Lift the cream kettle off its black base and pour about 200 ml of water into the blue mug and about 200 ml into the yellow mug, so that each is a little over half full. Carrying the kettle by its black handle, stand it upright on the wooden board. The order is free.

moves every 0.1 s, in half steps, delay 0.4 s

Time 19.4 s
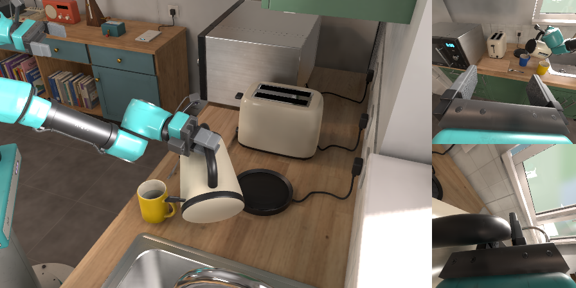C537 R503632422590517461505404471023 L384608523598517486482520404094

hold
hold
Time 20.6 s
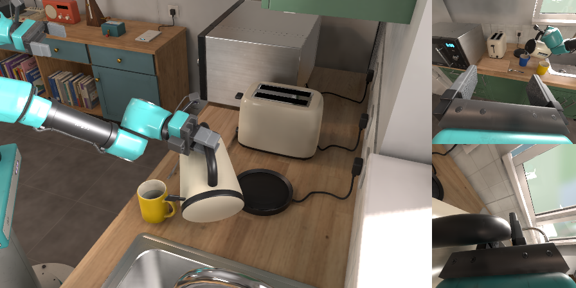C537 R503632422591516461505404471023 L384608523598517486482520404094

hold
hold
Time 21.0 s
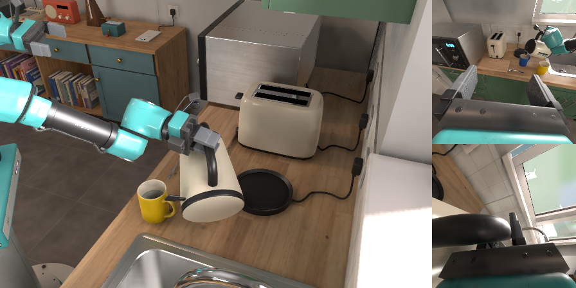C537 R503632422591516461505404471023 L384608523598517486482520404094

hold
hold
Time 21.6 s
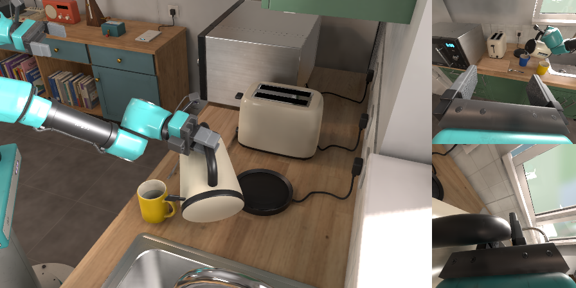C537 R503632422591516461505404471023 L384608523598517486482520404094

hold
hold
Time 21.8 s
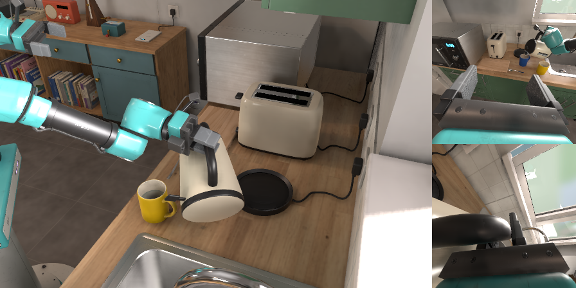C537 R503632422591516461505404471023 L384608523598517486482520404094

hold
hold
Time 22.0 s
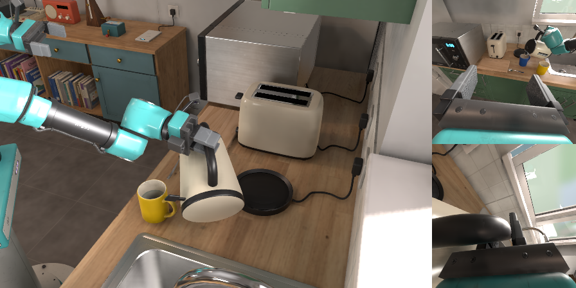C537 R503632422591516461505404471023 L384608523598517486482520404094

hold
hold
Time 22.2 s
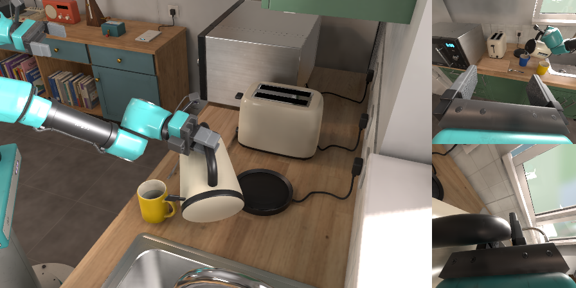C537 R503632422591516461505404471023 L384608523598517486482520404094

hold
hold
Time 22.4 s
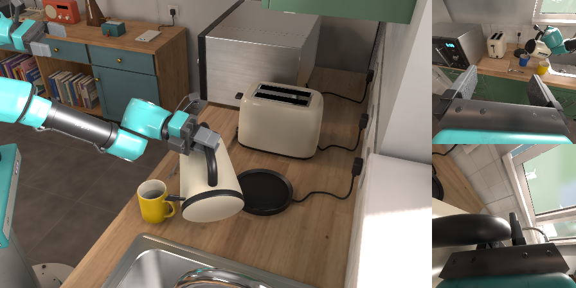C537 R503632422591516461505404471023 L384608523598517486482520404094

hold
hold
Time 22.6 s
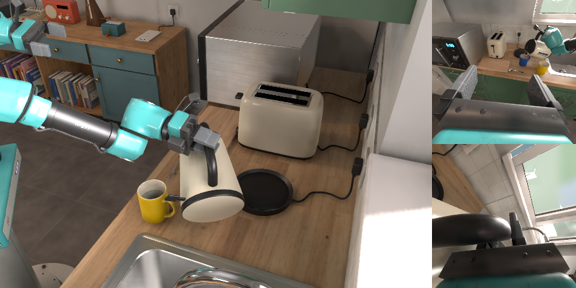C537 R503632422591516461505404471023 L384608523598517486482520404094

hold
hold
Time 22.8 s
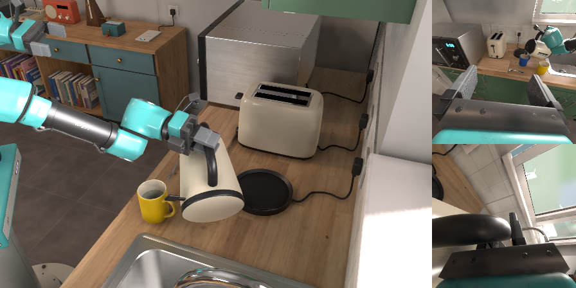C537 R503632422591516461505404471023 L384608523598517486482520404094

R500490504496500500500
R499486509494500499500
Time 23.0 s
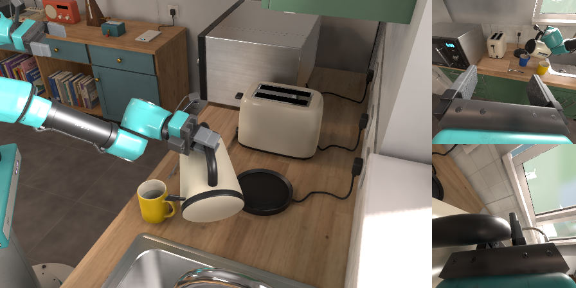C537 R503632422591516461505404471023 L384608523598517486482520404094

R499480516489500498500
R498476518485500498500
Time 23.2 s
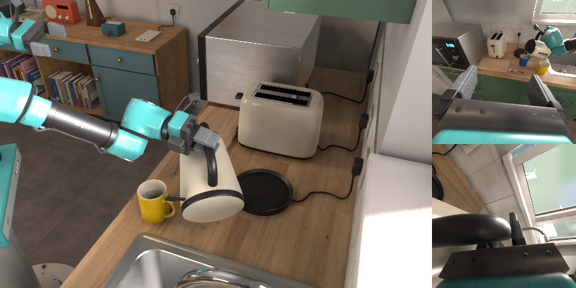C537 R503632422591516461505404471023 L384608523598517486482520404094

R498476522483500497500
R497478524485500498500
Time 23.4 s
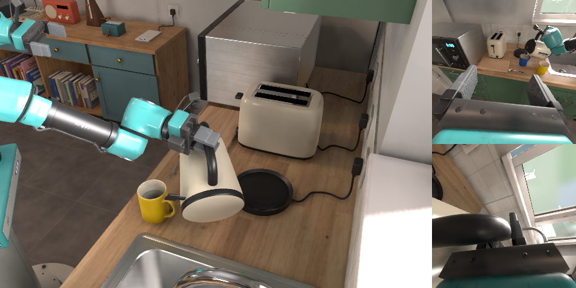C537 R503631423591515461505404473023 L384608523598517486482520404094

R496482521488500497500
R498486515490500496500
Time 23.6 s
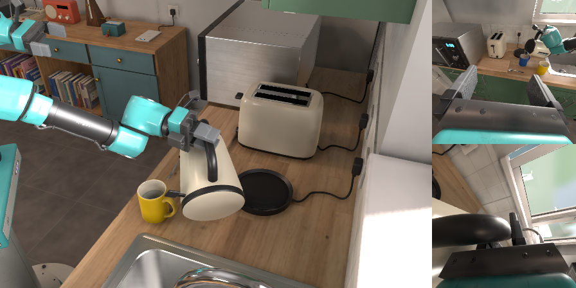C537 R503630425591513460504403478023 L384608523598517486482520404094

R499490513491500499500
R497488512491500499500
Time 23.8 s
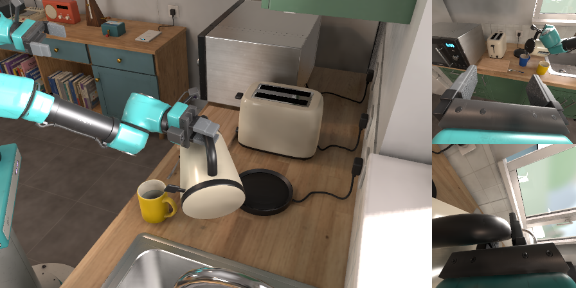C537 R503628427591509459503401484023 L384608523598517486482520404094

R497488512491498499500
R500488512489498498500
